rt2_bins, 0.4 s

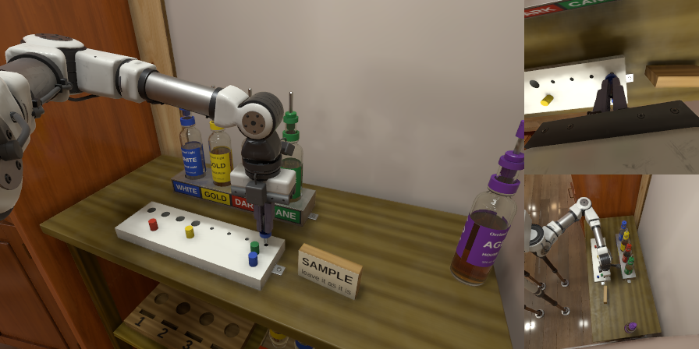R 601 -102 82, 1 0 -100, 9 -100 0, 7. Base. Camera 176 -319 457, 78 40 -48, 44 -90 -4

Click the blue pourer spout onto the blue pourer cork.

0 150 167 178 128 128 128 255 128 128 128
